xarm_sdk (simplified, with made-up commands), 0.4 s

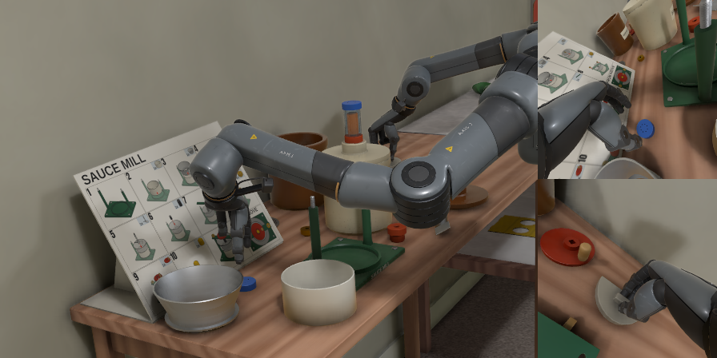R 629 -345 38, -7 1 -100, 99 -7 -7, 8, tips 17 33 123, 24 58 124, 6 58 124, -13 40 63. L 559 446 83, 0 0 -100, -51 86 0, 57, tips 17 -10 124, 27 -83 125, 6 -84 124, -13 -40 67. Camera -325 1615 660, 54 -79 -29, -84 -54 -9
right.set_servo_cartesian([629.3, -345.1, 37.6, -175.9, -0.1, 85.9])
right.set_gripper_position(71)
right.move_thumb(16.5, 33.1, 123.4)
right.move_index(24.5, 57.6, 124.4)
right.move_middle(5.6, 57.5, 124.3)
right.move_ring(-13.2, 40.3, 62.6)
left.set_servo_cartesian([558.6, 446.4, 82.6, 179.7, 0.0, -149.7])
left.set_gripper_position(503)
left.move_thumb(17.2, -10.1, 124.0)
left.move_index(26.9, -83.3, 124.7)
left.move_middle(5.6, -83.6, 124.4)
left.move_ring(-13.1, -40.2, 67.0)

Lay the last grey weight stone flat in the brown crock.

right.set_servo_cartesian([632.6, -332.2, 95.2, -175.9, -0.1, 85.9])
right.set_gripper_position(0)
right.move_thumb(20.7, 64.1, 109.9)
right.move_index(23.5, 41.9, 117.7)
right.move_middle(5.6, 43.9, 116.9)
right.move_ring(-13.2, 41.3, 57.8)
left.set_servo_cartesian([558.5, 446.5, 82.6, 179.7, 0.0, -149.6])
left.set_gripper_position(507)
left.move_thumb(17.3, -9.8, 124.0)
left.move_index(26.8, -83.5, 124.7)
left.move_middle(5.6, -83.5, 124.8)
left.move_ring(-13.2, -40.2, 66.4)
